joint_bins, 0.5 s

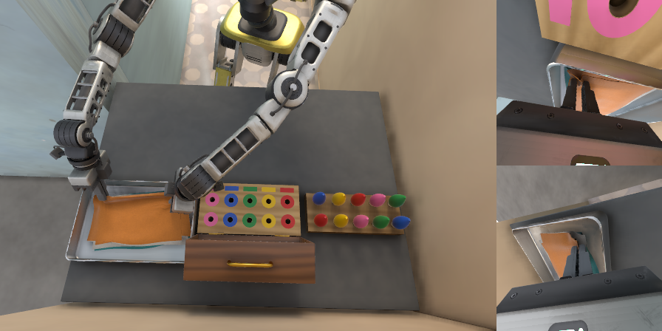R joints 62 19 -49 44 -129 63 -95, 681 -212 820, 43 14 -89, -84 -29 -45, 2. L joints 71 -4 -74 25 -90 61 -51, 615 -28 805, 13 -46 -88, 94 33 -4, 11. Torso joints 387. Base. Camera 730 227 1561, -35 -11 -93, -35 94 2

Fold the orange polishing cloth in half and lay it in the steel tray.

128 128 128 128 128 128 128 9 126 136 124 147 124 127 141 0 128 128 128 128
